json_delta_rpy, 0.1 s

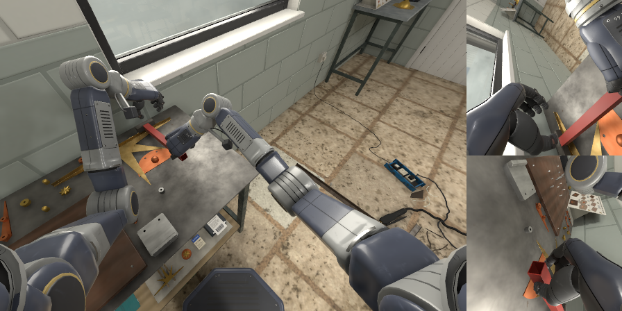R 525 191 86, 35 36 -87, -72 70 0, 9, tips 15 30 124, 15 63 125, 7 45 63, -10 43 56, -22 42 51. L 614 282 199, 24 27 -93, -72 70 1, 45, tips 15 -17 125, 21 -76 125, 4 -77 125, -12 -77 122, -28 -79 110. Base. Head 0 53. Camera 109 2 622, 60 0 -80, 0 -100 0

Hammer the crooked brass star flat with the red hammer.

{"right": {"grip": 0.00}, "left": {"position": {"x": 7.5, "y": 8.0, "z": -21.8}, "rotation": {"roll": -3.5, "pitch": 3.1, "yaw": -0.1}}}
